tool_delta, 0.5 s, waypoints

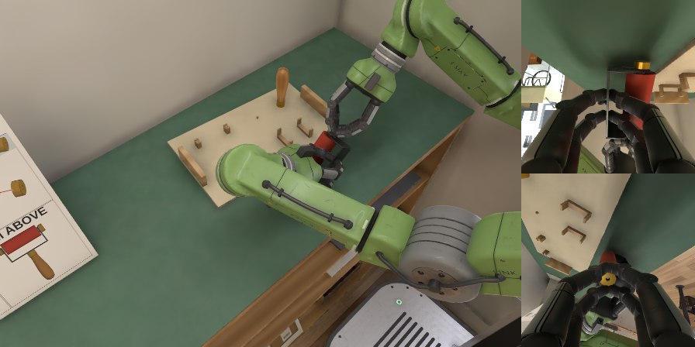R 164 599 571, -49 81 -33, 83 31 -47, 0, tips 19 -3 146, 18 4 145, -18 5 146, -18 -5 145. L 148 650 507, 66 57 48, -58 -1 81, 0, tips 18 5 146, 18 -7 145, -18 -7 146, -18 6 146. Base. Camera 712, 1 80 60, 100 -1 0

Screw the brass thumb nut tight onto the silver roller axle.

R500500500500500628500t500523485i500468478m500467478r500533478 L500500500500499500500t500477487i501533478m501536474r501468480 B500500500
